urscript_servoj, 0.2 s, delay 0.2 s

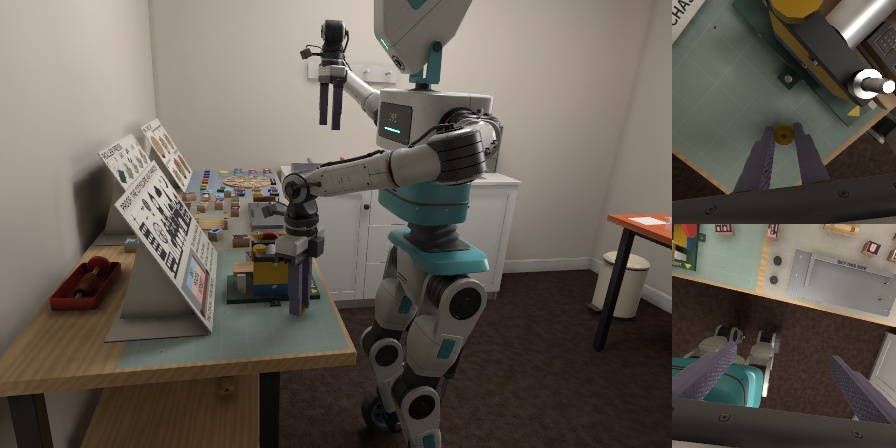R joints 138 57 -90 125 -44 106 -105, 262 -216 1196, 0 0 -100, 0 -100 0, 128. L joints 91 54 -109 100 87 -72 5, 458 291 865, -1 1 -100, -66 -75 0, 26. Torso joints 397. Base. Camera 655 1122 1327, -29 -91 -31, -96 29 5
servoj([2.4039, 0.9872, -1.5690, 2.1868, -0.7718, 1.8419, -1.8241]) # right
rq_move(0) # right
servoj([1.5859, 0.9446, -1.9027, 1.7433, 1.5236, -1.2626, 0.0860]) # left
rq_move(203) # left
set_torso([0.397])
set_base([0.000, 0.000, 0.0000])

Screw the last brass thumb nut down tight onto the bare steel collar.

servoj([2.4067, 0.9850, -1.5674, 2.1808, -0.7686, 1.8462, -1.8251]) # right
servoj([1.7503, 0.9457, -1.8687, 1.7902, 1.6434, -1.4078, 0.8411]) # left
rq_move(255) # left
set_torso([0.395])
set_base([0.000, 0.000, 0.0004])
